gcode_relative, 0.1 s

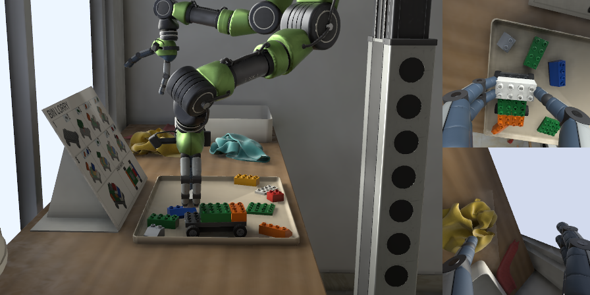R 623 -368 254, 58 -5 -81, 78 -25 57, 126, tips 0 -75 146, 12 74 147, -12 74 147. L 416 424 89, 0 1 -100, 10 -99 -1, 57, tips 0 36 144, 12 -38 147, -12 -38 147. Base. Camera 327 1616 453, 2 -98 -22, -100 -2 1

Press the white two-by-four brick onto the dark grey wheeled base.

T2 G91 G1 X-0.8 Y0.2 Z-1.0 A0.0 B0.0 C0.0 S41.9
